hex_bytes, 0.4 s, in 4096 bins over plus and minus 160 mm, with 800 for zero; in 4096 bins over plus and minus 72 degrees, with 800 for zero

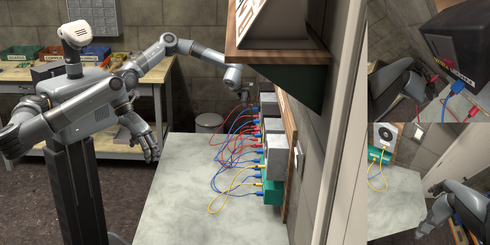R -156 660 1124, 0 100 0, 73 0 -68, 96, tips 17 -13 122, 29 106 123, 6 107 125, -18 107 121. L 293 809 1789, 16 99 -2, -38 4 -93, 1, tips 28 -34 107, 25 -56 109, 6 -45 63, -14 -42 56. Base. Camera 1002, -1 45 89, 100 3 0

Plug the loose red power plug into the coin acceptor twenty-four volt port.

8008008008008008000008008008008008008008008008008008008008AC7DE80980F8177F3FFF800800800800800800800800800800800800800800800
